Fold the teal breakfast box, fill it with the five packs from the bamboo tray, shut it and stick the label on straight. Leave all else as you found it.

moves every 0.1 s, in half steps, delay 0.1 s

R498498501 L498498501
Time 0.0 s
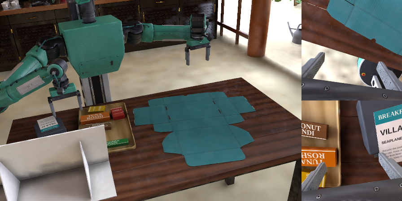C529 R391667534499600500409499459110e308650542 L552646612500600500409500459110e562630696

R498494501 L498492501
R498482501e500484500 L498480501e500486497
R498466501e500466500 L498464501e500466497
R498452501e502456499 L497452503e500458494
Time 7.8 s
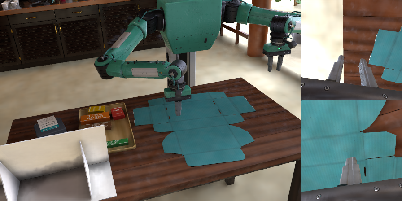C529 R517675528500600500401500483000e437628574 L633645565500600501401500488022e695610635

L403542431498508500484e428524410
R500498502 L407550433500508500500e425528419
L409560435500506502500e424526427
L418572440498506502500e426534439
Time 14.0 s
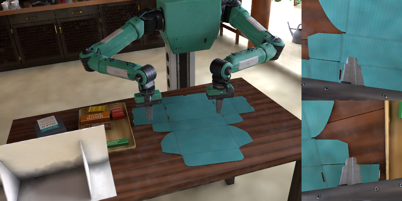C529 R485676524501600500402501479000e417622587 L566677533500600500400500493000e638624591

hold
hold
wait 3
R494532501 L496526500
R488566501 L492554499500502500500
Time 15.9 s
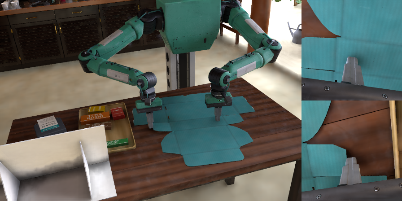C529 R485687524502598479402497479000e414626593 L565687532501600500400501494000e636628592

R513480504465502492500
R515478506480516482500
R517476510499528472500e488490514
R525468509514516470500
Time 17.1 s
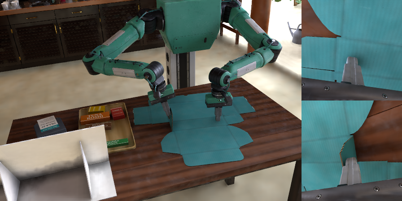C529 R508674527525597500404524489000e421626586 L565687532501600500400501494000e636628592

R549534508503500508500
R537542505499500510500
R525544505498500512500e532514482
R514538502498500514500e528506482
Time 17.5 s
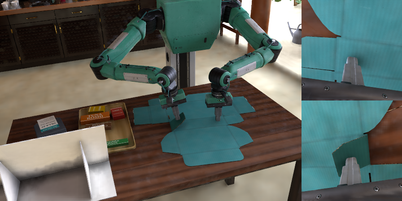C529 R517682528518598502402518489000e430631580 L565687532501600500400501494000e636628592

R506528501498500512500 L500504504
R502514500499500508500 L506472503
R500500502 L519440506
R500476502498500502500 L551442508498502502500
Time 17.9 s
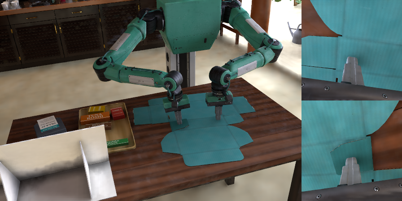C529 R518687528511599501401511489000e435632577 L566683532501600500400501494000e637627592

R498450502499500506500 L582474512500504500500
R490426501498494512500 L596492512500504500500e572492527
R484414500498490518500 L596496510500504500500e570492532
R486414502498492514500 L596496510500504500500e567494534
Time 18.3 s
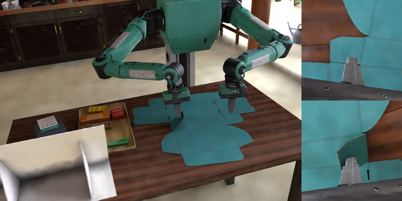C529 R516675528504600500401504486000e435628575 L582678534500600499400500497000e650624596

R494424503 L590498511502504500500e559498535
R498468502 L556500509e533498520
R500518502 L519498504500502500500
R500568500 L500498500
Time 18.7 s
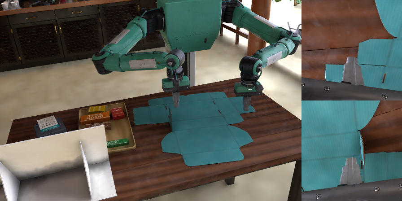C529 R515664528500600499401500484000e435621573 L597678536500600500400500499000e662623603

R500590502
R500564502
R500520502
hold
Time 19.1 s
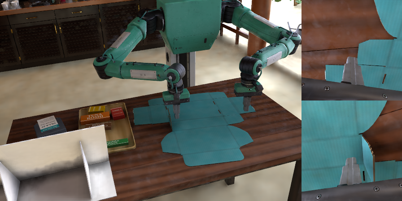C529 R515679527500600500401500484000e436628575 L597678536500600500400500500000e662622603

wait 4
R500498502
hold
hold
R502530502 L502526502
R504558503500502500500 L504550500
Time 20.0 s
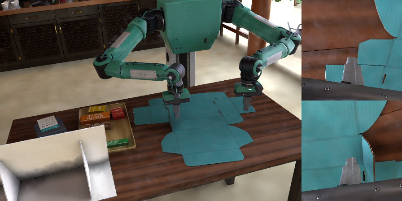C529 R515679528500600500401500484000e436628575 L597678536500600500400500500000e662622603

R504554503 L502554500500502500500
R502530502 L498538500
R500512504 L488518501
L482504500498500500500
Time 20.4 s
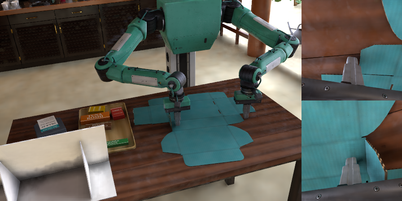C529 R516688528500600500401500485000e437632576 L597688535500600500400500500000e661627603

L484498500486500500500
L490490501469500498500
L492484503464500498500
L492480503462500499500e529496519
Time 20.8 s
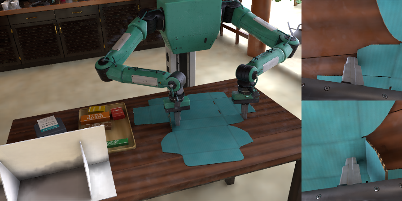C529 R516688528500600500401499484000e437632576 L596687535502599489400502500000e662628605

Re502498498 L490480501462500499500e526496517
L490480501464498500500
L488480503477484513500
L485476506493472527500
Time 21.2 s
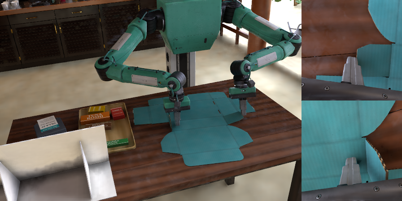C529 R516688528499600500401499484000e437631575 L595684535505593463400504498000e668627609

L476468503508484531500
L468462500520504530500
L453460498526514527500
L443466495527514525500
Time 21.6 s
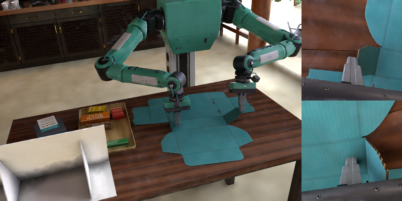C529 R515688528499600500401499485000e437631575 L591677535491594466402486487000e670629611

L433478494530512516500
L431486493529510506500
L433496494525506503500e430490452
L439510496520502501500
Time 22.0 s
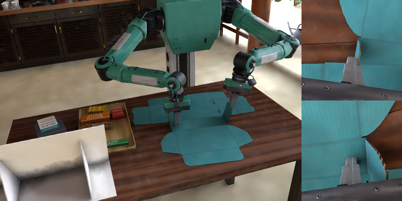C529 R515688528499600500401499485000e437631575 L578673534477597488403476492000e659628602

L447524496512500497500
L453536496503500494500
L466542498501500490500
L478544501501500488500
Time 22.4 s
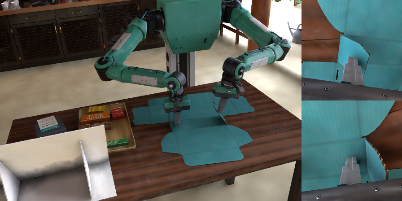C529 R515688528500600500401500485000e437631575 L566677532479598498403479490000e647628596

L488536501500500486500
R503500506 L496528500500500486500
R501470524500506500500 L498514500
R500436548500510500500 L500500502
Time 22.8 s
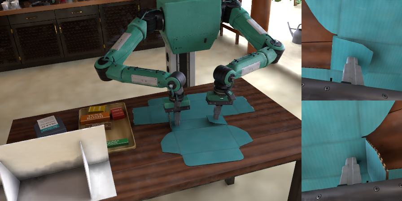C529 R516688528500600500401500485000e437631575 L562685532489599499401489490000e639629593

R497432573500508498500 L502480504500500498500
R493454592 L503452506500500496500
R490476602 L500414520499500494500e506454487
R489486606 L505396542501500492500e519446492
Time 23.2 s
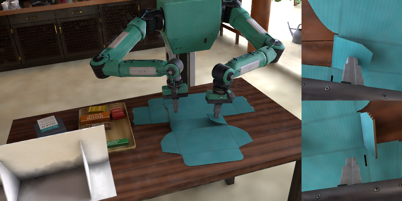C529 R515677542501600499401501490000e430628579 L562681532491600499401491490000e639627593

R489496610502502502500 L527422575501500492500e545466508
R489504610502504502500 L551464602501500492500e572490527
R489510608502504500500 L563492615501500494500
R489512604502506500500 L565504617503498494500
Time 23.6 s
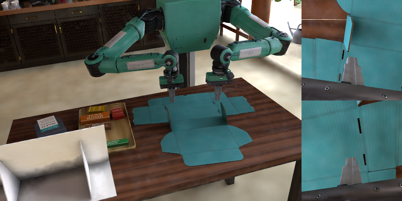C529 R512676564500600499400500491000e423628585 L567666547497600499401497490000e649619594

R487512592e481506523 L563518617503496496500
R489510576500504500500e486502516 L561532615502492498500
R495504545 L561540615502490500500
L558540612502490500500
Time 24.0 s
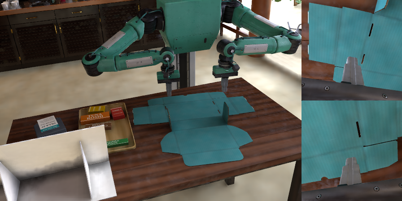C529 R510678584501600499400500495000e418630590 L580669571500600499401500487000e666623606

L553536600502490500500
L542530581502492500500
L524518549
Le511496511
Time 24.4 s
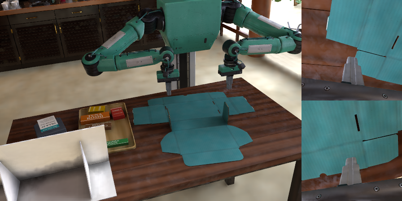C529 R510679585501600500400500495000e418630590 L591677592500600499402500480000e679629620

hold
R500500502
hold
hold
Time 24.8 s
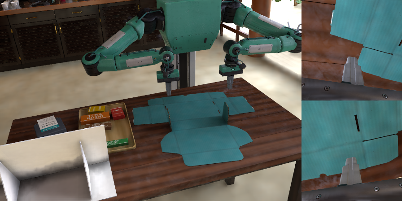C529 R510679585500600500400500495000e418630590 L592678594500600500402500480000e680628621

R500498504
hold
hold
hold
R498532502 L497526504
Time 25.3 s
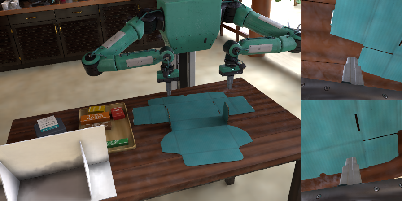C529 R510679586500600500400500495000e418630590 L592678594500600500402500480000e680628621

R496560502 L495552505
R498552502 L494554503
R500530502500500500500 L494538501
R500512502 L488520501
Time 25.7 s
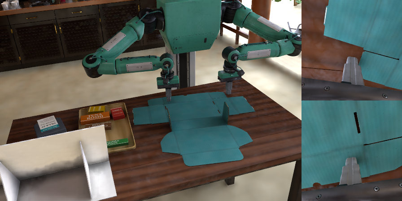C529 R509688586500600500400500495000e417633593 L591687594501600500402501480000e679633622

L482506500502498502500
L482500500515498504500
L486492500529500505500
L494486499537500504500
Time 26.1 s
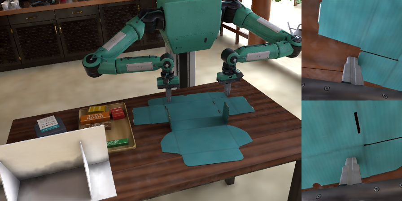C529 R509688586500600500400500495000e417633593 L589688594500600507402501479000e677634621

L492482499537500505500
L492480501537500505500
L490480501533502508500
L487478496518518518500
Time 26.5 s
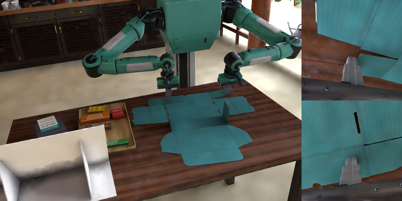C529 R509688586500600500400500495000e417633593 L589685594497594535402505480000e673634617

L485476494501528528500
L477468495485516528500
L467462496475498525500e524490517
L453460498469488524500
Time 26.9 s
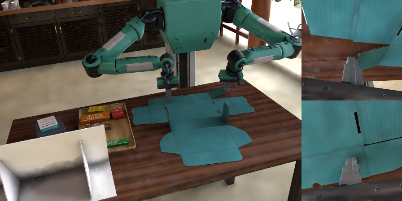C529 R509688586500600499400500495000e417633593 L586679593487593534401488493000e674634617

L439466497466486520500
L429476497467488510500
L429486495470490502500
L433498494476494499500
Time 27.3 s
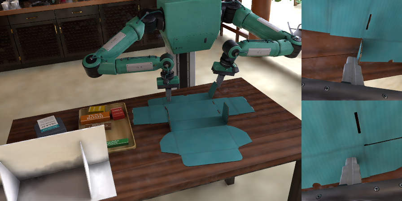C529 R509688586500600500400500495000e417633593 L573673592475596509404476489000e675633618

L439510494480498499500
L445524497487500496500
L453534498497500492500
L466542498501500490500
